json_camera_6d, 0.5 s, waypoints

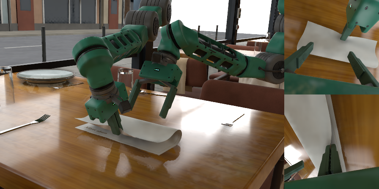R -65 109 902, 21 81 54, -55 56 -62, 1. L 12 41 919, -36 89 -26, -81 -17 56, 104. Base. Camera 333, 4 -97 -24
{"right": {"position": [-0.065, 0.109, 0.902], "rotation": [0.808, 0.166, -0.565, -0.549, 0.560, -0.620], "gripper": 0.001}, "left": {"position": [0.012, 0.041, 0.919], "rotation": [-0.459, -0.418, -0.784, -0.810, -0.165, 0.563], "gripper": 0.104}, "base": [0.000, 0.000, 0.000]}

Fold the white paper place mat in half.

{"right": {"position": [-0.065, 0.110, 0.901], "rotation": [0.808, 0.167, -0.565, -0.551, 0.554, -0.624], "gripper": 0.000}, "left": {"position": [0.010, 0.040, 0.920], "rotation": [-0.458, -0.420, -0.783, -0.808, -0.169, 0.564], "gripper": 0.104}, "base": [0.000, 0.000, 0.000]}
